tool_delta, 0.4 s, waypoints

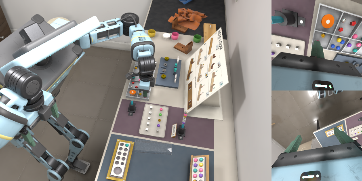R -292 694 478, 0 100 0, 42 0 91, 110. L 53 999 898, 1 100 0, 19 0 98, 0. Base. Camera 1031, 0 73 68, 100 0 0

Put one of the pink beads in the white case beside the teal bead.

R500500500 L500513501 B500500500
